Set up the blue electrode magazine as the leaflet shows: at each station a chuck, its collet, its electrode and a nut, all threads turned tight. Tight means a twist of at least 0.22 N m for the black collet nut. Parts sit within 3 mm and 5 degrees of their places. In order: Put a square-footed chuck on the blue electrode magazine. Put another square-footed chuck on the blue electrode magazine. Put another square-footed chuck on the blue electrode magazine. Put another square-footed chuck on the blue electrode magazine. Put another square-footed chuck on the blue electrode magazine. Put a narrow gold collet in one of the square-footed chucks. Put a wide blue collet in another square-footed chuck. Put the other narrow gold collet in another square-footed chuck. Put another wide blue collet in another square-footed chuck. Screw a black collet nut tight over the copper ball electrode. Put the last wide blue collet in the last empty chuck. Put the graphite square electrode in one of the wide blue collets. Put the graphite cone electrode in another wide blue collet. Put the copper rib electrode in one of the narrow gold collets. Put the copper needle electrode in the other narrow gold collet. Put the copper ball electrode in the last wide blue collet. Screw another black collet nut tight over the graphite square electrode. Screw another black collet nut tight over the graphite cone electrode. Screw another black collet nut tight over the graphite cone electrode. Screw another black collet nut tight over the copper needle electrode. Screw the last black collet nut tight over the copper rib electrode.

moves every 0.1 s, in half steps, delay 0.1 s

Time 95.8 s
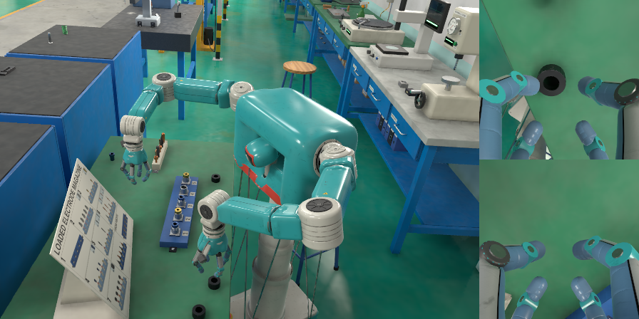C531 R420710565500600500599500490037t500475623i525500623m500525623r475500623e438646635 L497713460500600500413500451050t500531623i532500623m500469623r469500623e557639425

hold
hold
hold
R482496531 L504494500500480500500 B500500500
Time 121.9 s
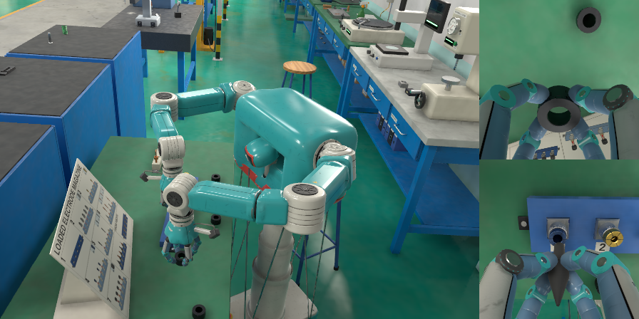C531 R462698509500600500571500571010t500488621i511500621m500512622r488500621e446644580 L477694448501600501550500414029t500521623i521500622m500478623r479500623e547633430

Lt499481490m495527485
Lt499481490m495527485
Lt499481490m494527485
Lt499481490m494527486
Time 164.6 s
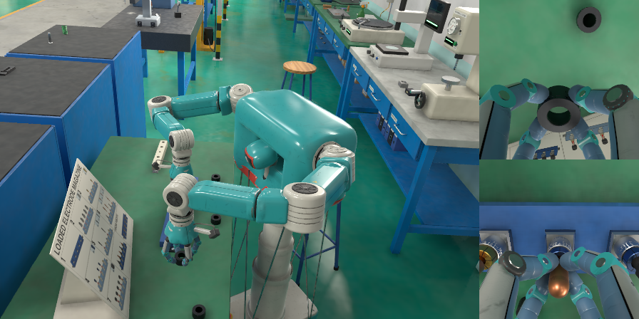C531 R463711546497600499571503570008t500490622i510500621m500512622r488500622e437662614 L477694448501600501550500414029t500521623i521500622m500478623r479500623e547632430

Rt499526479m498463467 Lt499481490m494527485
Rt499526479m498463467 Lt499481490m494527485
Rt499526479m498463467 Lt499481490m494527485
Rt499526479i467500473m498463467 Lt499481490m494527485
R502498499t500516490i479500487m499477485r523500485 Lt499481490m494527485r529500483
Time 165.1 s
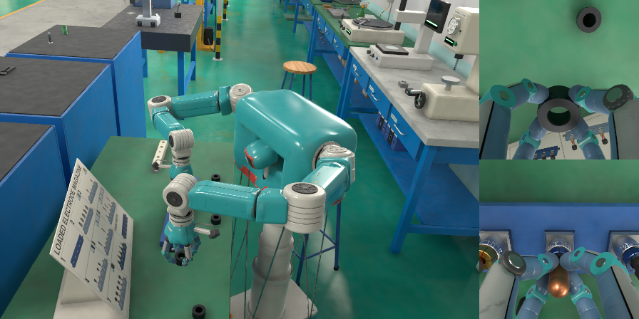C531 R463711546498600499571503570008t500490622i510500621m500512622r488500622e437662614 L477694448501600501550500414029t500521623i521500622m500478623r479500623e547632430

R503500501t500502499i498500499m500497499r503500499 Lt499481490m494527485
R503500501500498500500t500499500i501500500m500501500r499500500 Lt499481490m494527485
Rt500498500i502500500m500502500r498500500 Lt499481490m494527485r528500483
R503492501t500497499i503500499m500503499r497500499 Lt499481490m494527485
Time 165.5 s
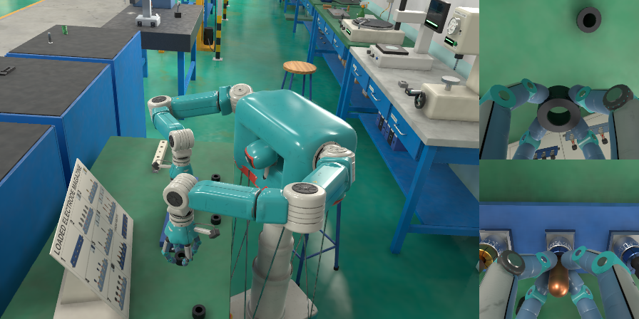C531 R463711546498600499571503570013t500488622i512500622m500514623r486500622e437662614 L477694448501600501550500414029t500521623i521500622m500478623r479500623e547632430

R503474501t500493500i507500500m500507500r493500500 Lt499481490m494527485
R496446506500498500500t500483500i517500500m500517500r483500500 Lt499481490m494527485r529500483
R486418514500496500500t500484501i517500501r484500501 Lt499481490m494527485
R464418529500486500500t500488501i513500501 Lt499481490m494527485
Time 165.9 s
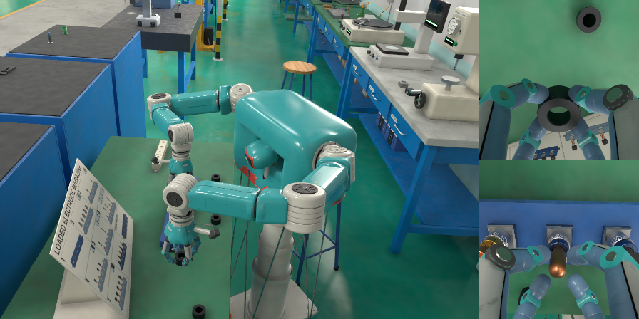C531 R462704547498600499570502571033t500477622i522500622m500523623r477500622e437659614 L477694448501600501550500414029t500521623i521500622m500478623r479500623e547632430

R433450553500470500500 Lt499481490m494527485r528500483
R410486573500460500500 Lt499481490m494527485
R402510580500458500500 Lt499481490m494527485
R401522578502458499500 Lt499481490m494527485r529500483
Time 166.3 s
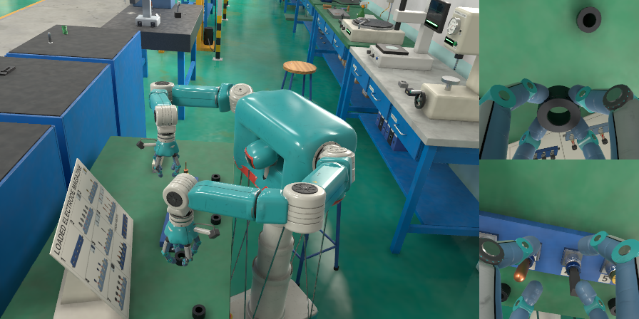C531 R446695559499600498553502585049t500469623i531500623m500531623r468500623e436651628 L477694448501600501550500414029t500521623i521500622m500478623r479500623e547632430

R401526576502456499500 Lt499481490m494527485
R401528578501456502500 Lt499481490m494527485
R401528578499456503500 Lt499481490m494527485r528500483
R401526578501456502500 Lt499481490m494527485
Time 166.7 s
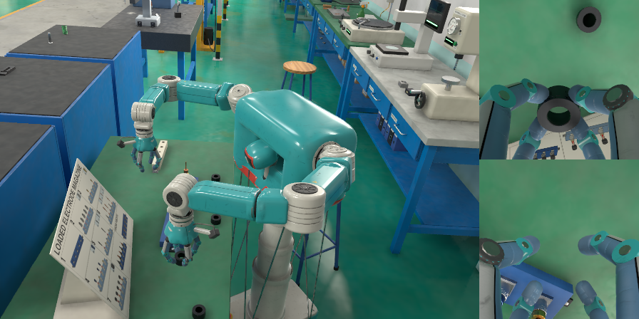C531 R425702576499600499523501597050t500468623i531500623m500532623r468500623e441652646 L477694448501600501550500414029t500521623i521500622m500478623r479500623e547632430

R401526576500456500500 Lt499481490m494527485
R401526576500456500500 Lt499481490m494527485r529500483
R403526577501456502500 Lt499481490m494527485
R412524572501460502500 Lt499481490m494527485
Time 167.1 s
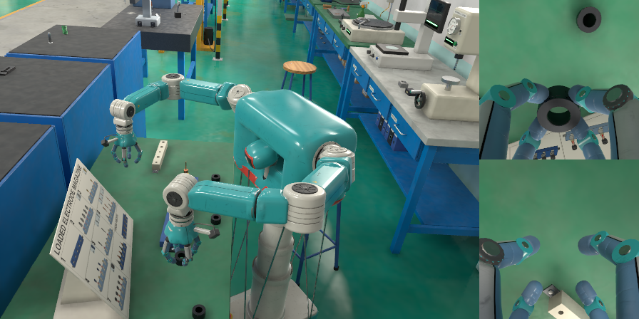C531 R403708593500600500491500600050t500468623i531500623m500532623r468500623e444652653 L477694448501600501550500414029t500521623i521500622m500478623r479500623e547632430

R430518557501468502500 Lt499481490m494527485r528500483
R452512537501478502500 Lt499481490m494527485
R479504517 Lt499481490m494527485
Lt499481490m494527485r529500483
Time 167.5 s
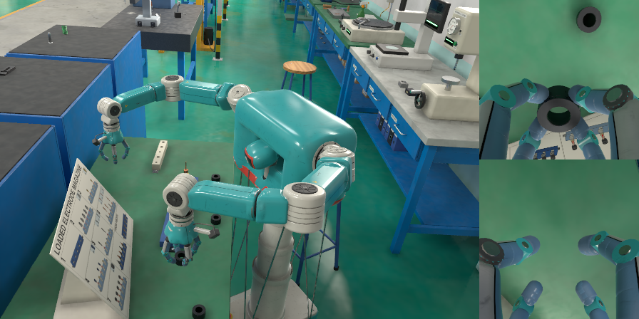C531 R390712604501600500471500596050t500468623i531500623m500532623r468500623e444654652 L477694448501600501550500414029t500521623i521500622m500478623r479500623e547632430

Lt499481490m494527485
Lt499481490m494527485
R503496501500498500500 Lt499481490m494527485r528500483
Lt499481490m494527485 B500500501
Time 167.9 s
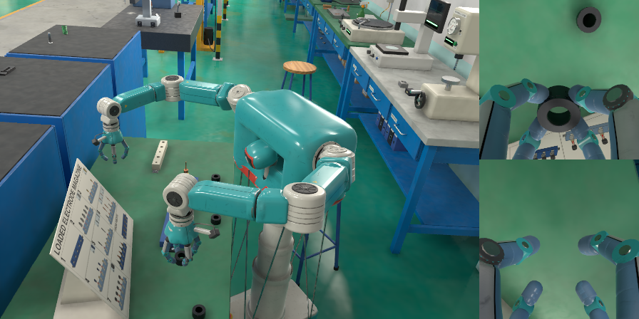C531 R390712604500600500471500596050t500468623i531500623m500532623r468500623e443654652 L477694448501600501550500414029t500521623i521500622m500478623r479500623e547632430

Lt499481490m494527485 B500500509
Lt499481490m494527485r529500483 B499500525
R501498497 L504496500t499481490m494527485 B499500543
R503496497 L506496498t499481490m494527485 B499502554
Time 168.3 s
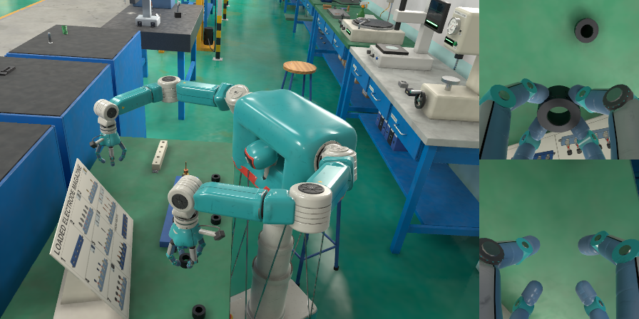C531 R388712597500600500466500594050t500468623i531500623m500532623r468500623e441654649 L483694445501600500554500416029t500521623i521500622m500478623r479500623e551632430

Lt499481490m494527485r528500483 B499503555
Lt499481490m493527485 B499505549
Lt499481490m493527485 B499507534
Lt499481490m493527485r529500483 B499509516
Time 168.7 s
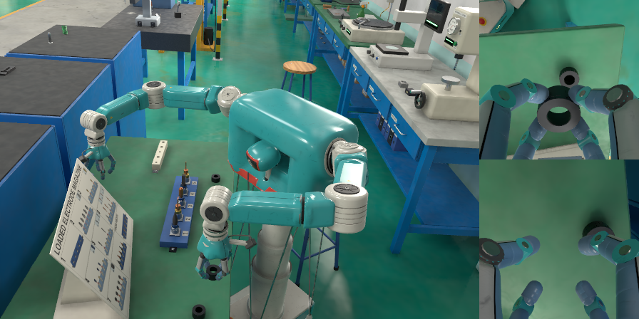C531 R384712573500600500452500588050t500468623i531500623m500532623r468500623e428654631 L500694436500600501566500425029t500521623i521500622m500478623r479500623e571632432

R500496506 L500496504t499480490m493527485
R502496506 Lt499480490m493527485
Lt499481490m493527485r528500484
Lt499481490m493527485
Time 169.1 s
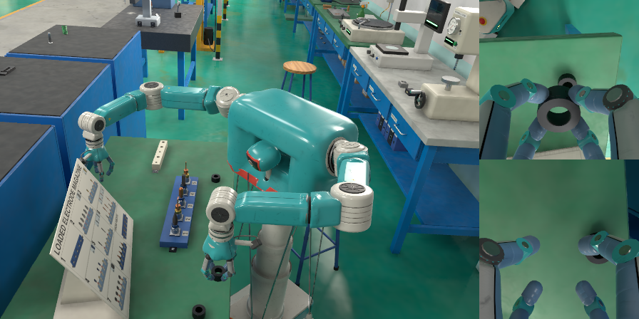C531 R384712571500600500451500587050t500468623i531500623m500532623r468500623e427654629 L502694436500600501567500426029t500521623i521500622m500478623r479500623e574632433

Lt499481490m493527485
Lt499481490m493527485
Lt499481490m493527485r528500483
Lt499481490m493527485
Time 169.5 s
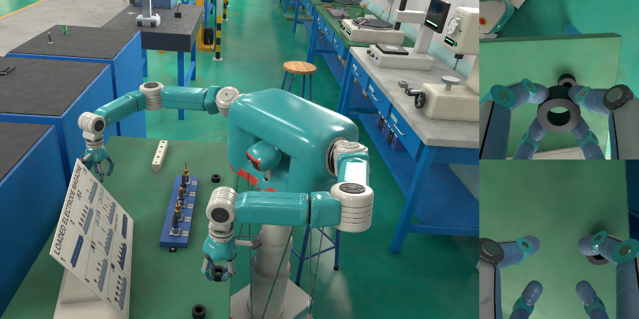C531 R384712571500600500451500587050t500468623i531500623m500532623r468500623e426654628 L502694436501600501567500426029t500521623i521500622m500478623r479500623e574632433

Lt499481490m493527485
R497496503500496500500 Lt499481490m493527485 B500500500
R478490510500472500500 Lt499480490m493527485r529500483
R458488518498444501500 Lt499480490m493527485
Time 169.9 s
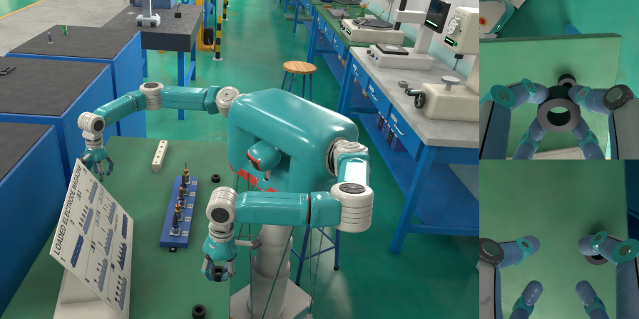C531 R383712571500600501447500585050t500468623i531500623m500532623r468500623e427654628 L502694436501600501567500426029t500521623i521500622m500478623r479500623e574632433

R445498523498432501500 Lt499481490m493527485r528500483
R446512522501436502500 Lt499481490m493527485r528500484
R469514514501460502500 Lt499481490m493527485
R491510505 Lt499481490m493527485r528500483
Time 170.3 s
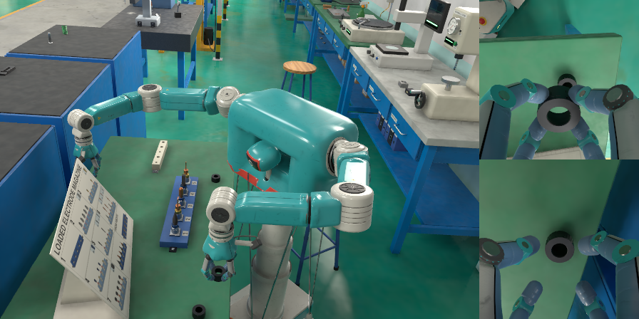C531 R372713575500600501416500554050t500468623i531500623m500532623r468500623e426654624 L502694436501600501567500426029t500521623i521500622m500478623r479500623e574632433

Lt499481490m493527485
R501500502500500500500 Lt499481490m493527485
Lt499481490m493527485
Lt499480490m493527485
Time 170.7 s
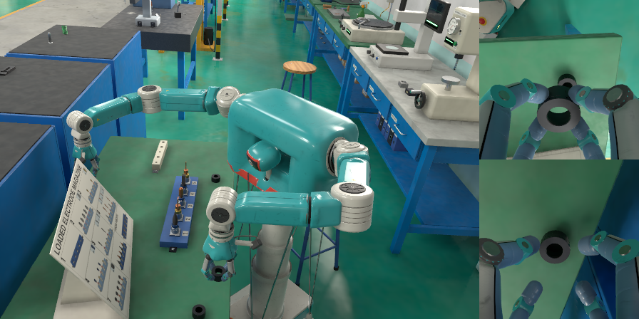C531 R372714575500600500414500551050t500468623i531500623m500532623r468500623e426655623 L502694436501600501567500426029t500521623i521500622m500478623r479500623e574632433

R503500503e503494501 Lt499480490m493527485e500492500
R505520509 Lt499480490m493527485
R507542512 Lt499481490m493527485r528500484
R506552511 Lt499481490m493527485
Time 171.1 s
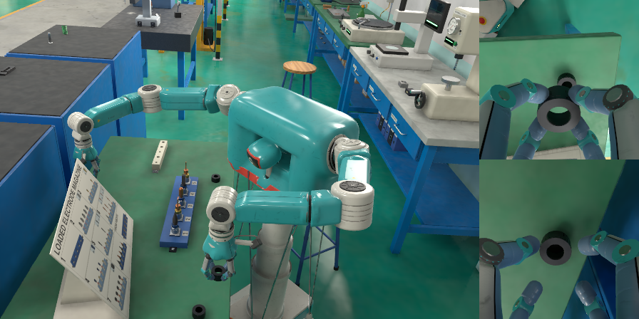C531 R372717577500600501414500551050t500468623i531500623m500532623r468500623e426655623 L502694436500600501567500426029t500521623i521500622m500478623r479500623e574631433

R503540503 Lt499481490m493527485
R503526501 Lt499481490m493527485
R501512502 Lt499481490m493527485
R501504502 Lt499481490m493527485
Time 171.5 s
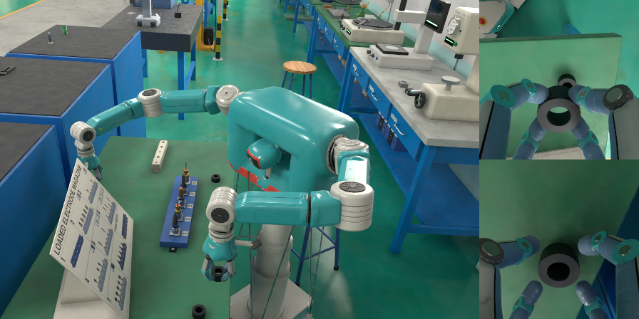C531 R372725577500600501414500551050t500468623i531500623m500532623r468500623e426659623 L502694436501600501567500426029t500521623i521500622m500478623r479500623e574631433

Lt499481490m493527485
Lt499481490m493527485
Lt499481490m493527485
Rt500505500i497500501m500497501r503500501 Lt499481490m493527485
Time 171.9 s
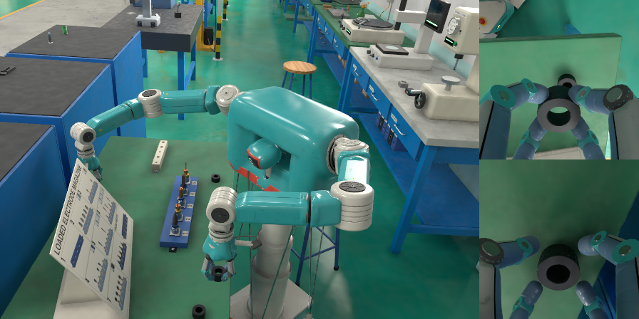C531 R372726577500600501414500551050t500468623i531500623m500532623r468500623e427660623 L502694436501600501567500426029t500521623i521500622m500478623r479500623e574631433

R503496501500498500500t500512500i489500501m500489501r511500501 Lt499481490m493527485
Ri488500500r512500500 Lt499481490m493527485
Rt500505499i493500498m500493498r507500498 Lt499481490m493527485
R501498502t500514493i480500490m500480490r520500490 Lt499481490m493527485
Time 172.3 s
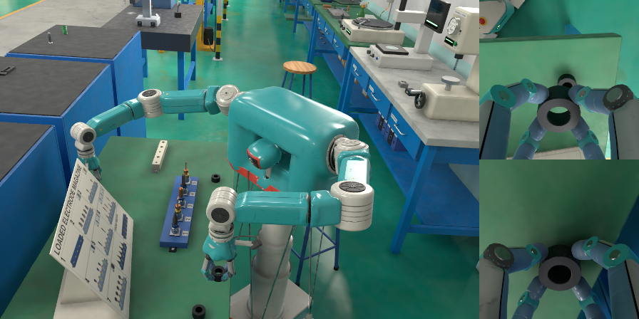C531 R373726577500600501414500551033t500478624i523500624m500524624r476500624e427660623 L502694436501600501567500426029t500521623i521500622m500478623r479500623e574631433

Rt500518490i474500486m500473485r526500486 Lt499481490m493527485
R501494502t500521488i471500483m500471483r529500483 Lt499481490m493527485
R501484502t500525485i466500477m500465477r534500477 Lt499481490m493527485
R506468498498496501500t500526484i465500475m500464475r535500475 Lt499481490m493527485
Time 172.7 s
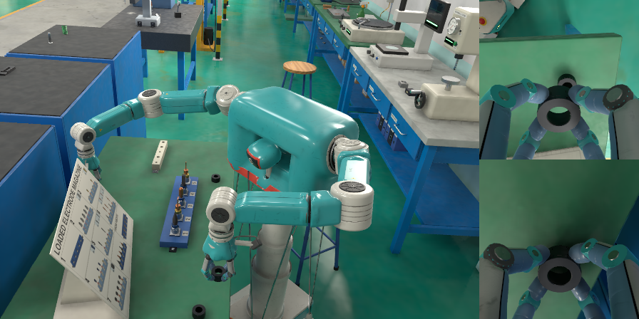C531 R372726577500600501414500551029t500480622i521500622m500522622r478500622e427660623 L502694436501600501567500426029t500521623i521500622m500478623r479500623e574631433

R521444483498482501500r536500475 Lt499481490m493527485
R543422467501464502500r535500475 Lt499481490m493527485
R566424447501442502500r535500476 Lt499481490m493527485
R580438433500426500500 Lt499481490m493527485
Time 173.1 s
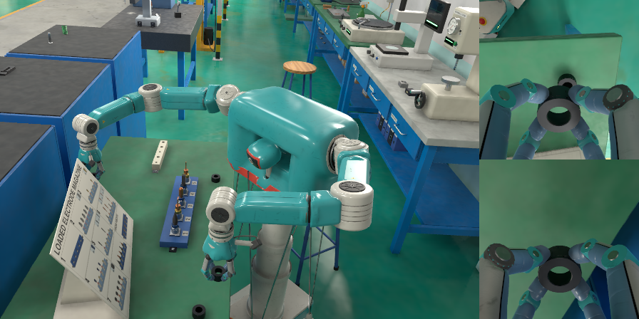C531 R379714572499600500406499533028t500480622i521500622m500522622r479500622e426655626 L502694436501600501567500426029t500521623i521500622m500478623r479500623e574631433

R587450426499418498500 Lt499481490m493527485
R593460424500414500500 Lt499481490m493527485
R595464423500412500500 Lt499481490m493527485
R595464423500414500500 Lt499481490m493527485
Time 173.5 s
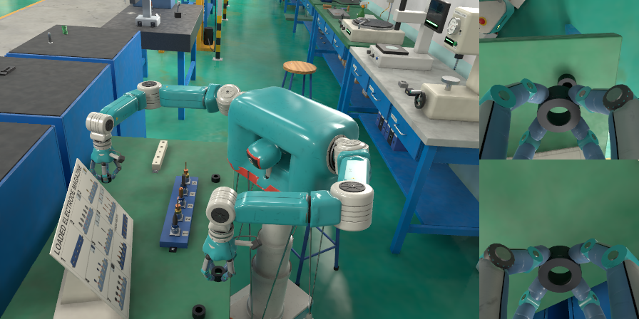C531 R397704555499600500404499472028t500480622i521500622m500522622r479500622e425651623 L502694436501600501567500426029t500521623i521500622m500478623r479500623e574631433

R593464424500414500500 Lt499481490m493527485
R587466426499416498500 Lt499481490m493527485
R573472440499432498500 Lt499481490m493527485
R556478455498450501500t500525484i466500476m500465476r534500477 Lt499481490m493527485
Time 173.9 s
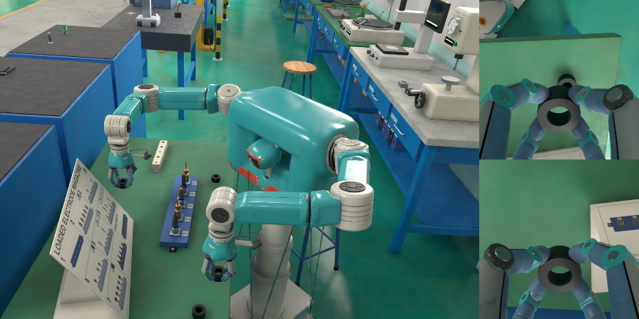C531 R416697539500600500439500420028t500480622i521500622m500522622r479500622e424650612 L502694436501600501567500426029t500521623i521500622m500478623r479500623e574631433

R530486478498472501500 Lt499481490m493527485
R511492494 Lt499481490m493527485
Lt499481490m493527485
Rm500464475r535500476 Lt499481490m493527485
Lt499481490m493527485 B500500499
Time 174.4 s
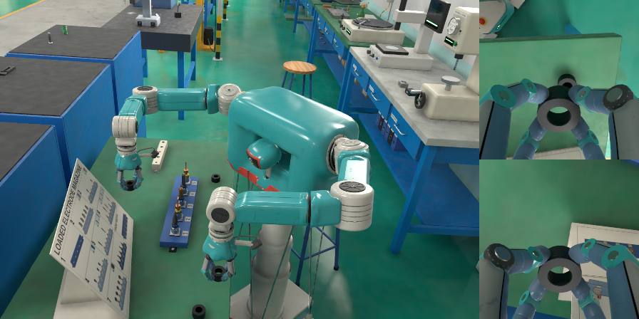C531 R422696534499600500454499411028t500480622i521500622m500522622r479500622e425649606 L502694436501600501567500426029t500521623i521500622m500478623r479500623e574631433

Lt499481490m493527485 B496500492
Lt499481490m493527485 B489500478
R503496507500500500500 L502494506t499481490m493527485 B482500463
Lt499481490m493527485 B477499451
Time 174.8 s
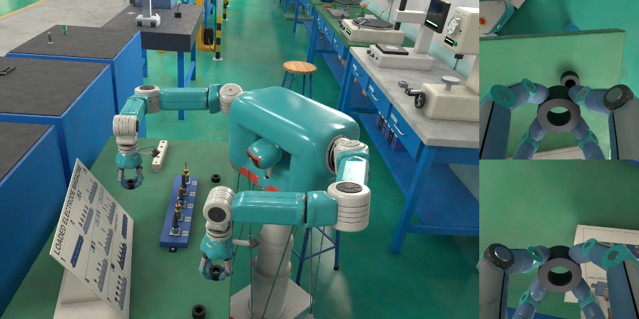C531 R422696539500600500451500413028t500480622i521500622m500522622r479500622e428649611 L500694439501600501565500424029t500521623i521500622m500478623r479500623e572631434

L501496504t499481490m493527485 B472498439
R500496500 Lt499481490m493527485 B469497428
R501496504 Lt499481490m493527486 B468496421
L501496502t499481490m493527486 B468494417
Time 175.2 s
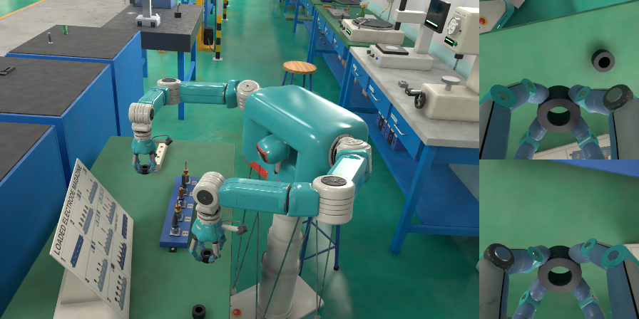C531 R430696564500600500440500420028t500480622i521500622m500522622r479500622e446649635 L493694454501600501554500416029t500521623i521500622m500478623r479500623e564631439

Lt499481490m493527485 B471493415
L498498501t499481490m493527485 B476491421
Lt499481490i478500488m493527485 B481489431
L499498498t499481490m493527485 B487488447
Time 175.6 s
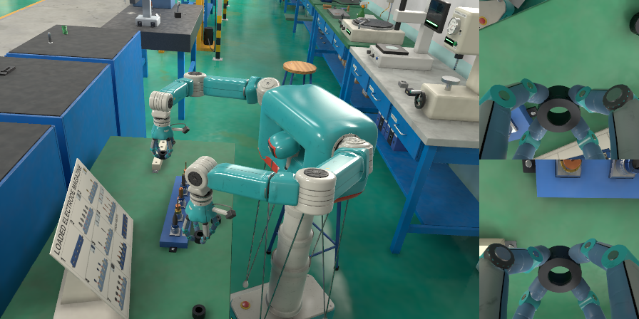C531 R442695590500600500428500431028t500480622i521500622m500522622r479500622e468649657 L487694472501600500540500408029t500521623i521500622m500478623r479500623e553631445

R499498498 Lt499481490m493527485
Lt499481490m493527485
R500498494 L502498495t499481490m493527485
R505494496 Lt499481490m493527485
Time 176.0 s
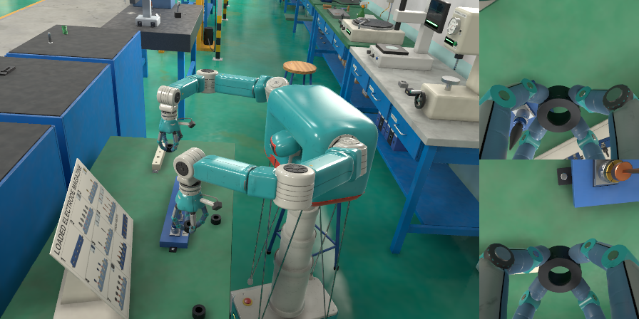C531 R445696603500600500422500438028t500480622i521500622m500522622r479500622e478649667 L479694481501600500531500405029t500521623i521500622m500478623r479500623e543631448

Lt499481490m493527485
L501496504t499481490m493527485
Lt499481490m493527485
Lt499481490m493527485
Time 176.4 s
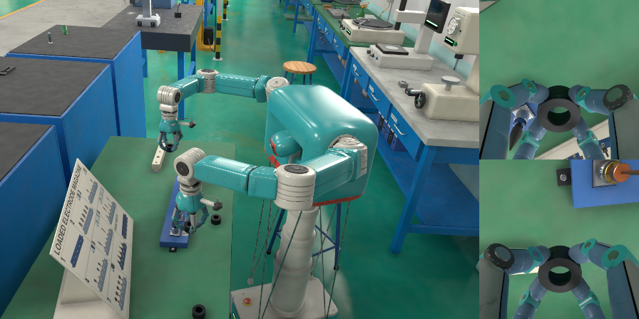C531 R446696603500600500422500438028t500480622i521500622m500522622r479500622e478649667 L479694480501600500531500405029t500521623i521500622m500478623r479500623e544631448

Lt499481490m493527485
Lt499481490m493527485
L498496511500504500500t499481490m493527485 B500500500
L493496537500512500500t499481490m493527485
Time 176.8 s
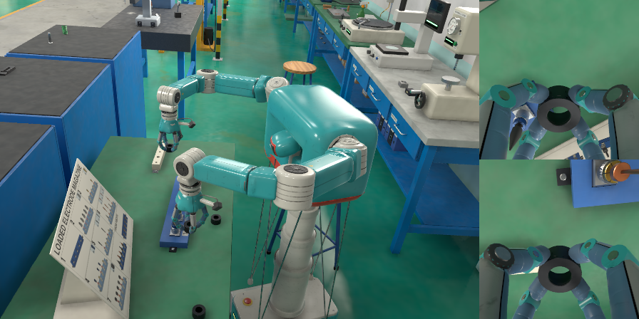C531 R446696603500600500422500438028t500480622i521500622m500522622r479500622e478649667 L479694480501600500531500405029t500521623i521500622m500478623r479500623e544631448

L483498568500520500500t499481490m493527485
L484494598498526501500t499481490m493527485
R506494504 L479492615498532501500t499481490m493527485
L472496618500536500500t499481490m493527485
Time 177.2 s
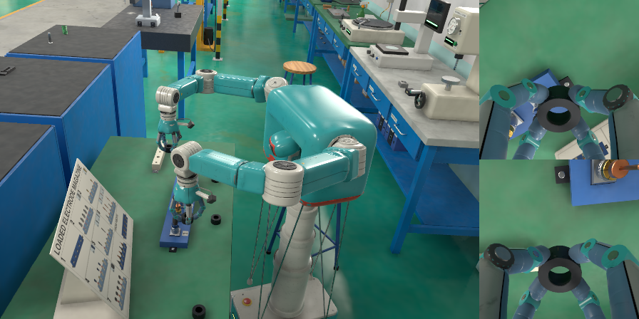C531 R445695602500600500422500438028t500480622i521500622m500522622r479500622e477649667 L476694493501600500518500402029t500521623i521500622m500478623r479500623e536632454

L472498618500536500500t499481490m493527485
L476494618501534502500t499481490m493527485
L479494619501534502500t499481490m493527485
L476498618501534502500t499481490m493527485
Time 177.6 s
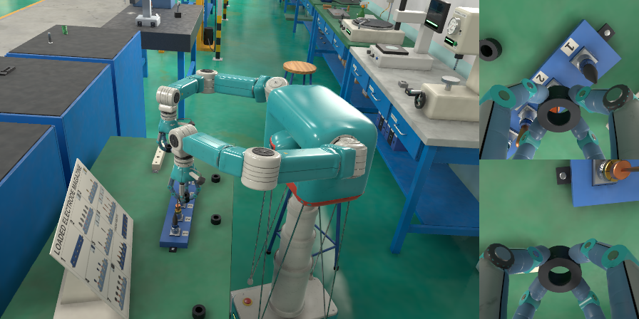C531 R445696603500600500422500438028t500480622i521500622m500522622r479500622e478649667 L470694519501600500492500400029t500521623i521500622m500478623r479500623e524633472

L477508607500532500500t499481490m493527485
L481522586500526500500t499481490m493527485
R504496499 L490528559501518502500t499481490m493527485
L497522527501508502500t499481490m493527485
